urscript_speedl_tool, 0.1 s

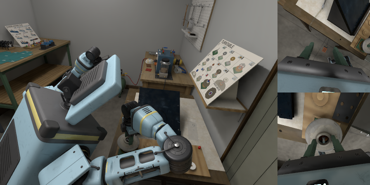R -5 652 582, 0 100 0, 40 0 -92, 50. L -178 476 942, 41 91 10, 25 -1 -97, 65. Base. Camera 756, 4 51 86, 100 -8 0

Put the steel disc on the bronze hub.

speedl(in_tool([-0.002, -0.008, 0.045, 0.00, 0.00, 0.00]), a=5) # right
rq_move(163) # right
speedl(in_tool([0.000, 0.000, 0.000, 0.00, 0.00, 0.00]), a=5) # left
rq_move(105) # left
set_base([0.000, 0.000, 0.00])
